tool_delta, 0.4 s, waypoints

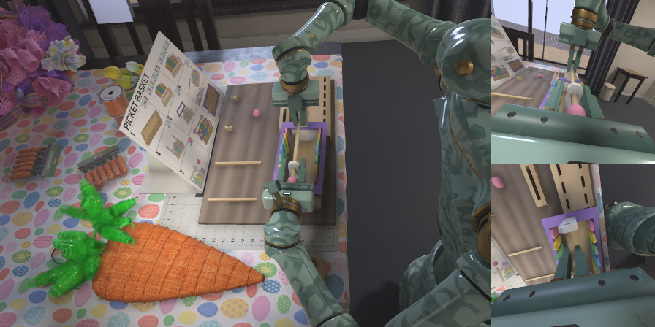R 0 852 886, 1 100 2, 99 -1 -15, 8. L -24 847 734, 18 0 98, 98 0 -18, 34. Base. Camera 1011, -12 74 66, 99 16 0

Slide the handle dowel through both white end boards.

R500502500500500502492 L499499500500500500466 B500500500
